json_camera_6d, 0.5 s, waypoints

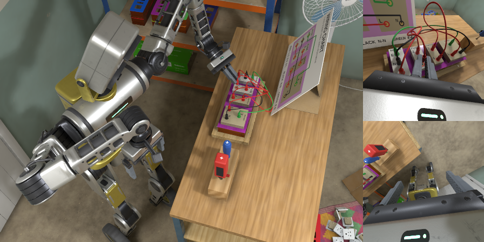R -102 117 1268, 8 56 82, -66 65 -38, 110. L 225 -170 1784, 62 79 1, -74 58 -33, 9. Base. Camera 1505, -7 -56 -82
{"right": {"position": [-0.102, 0.117, 1.268], "rotation": [0.750, 0.511, -0.420, -0.657, 0.648, -0.385], "gripper": 0.110}, "left": {"position": [0.225, -0.170, 1.784], "rotation": [0.266, -0.198, -0.943, -0.741, 0.584, -0.331], "gripper": 0.009}, "base": [0.000, 0.000, 0.000]}

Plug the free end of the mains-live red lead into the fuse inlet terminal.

{"right": {"position": [-0.103, 0.116, 1.268], "rotation": [0.750, 0.511, -0.420, -0.657, 0.648, -0.385], "gripper": 0.110}, "left": {"position": [0.223, -0.163, 1.791], "rotation": [0.267, -0.193, -0.944, -0.745, 0.580, -0.329], "gripper": 0.000}, "base": [0.000, 0.000, -0.001]}
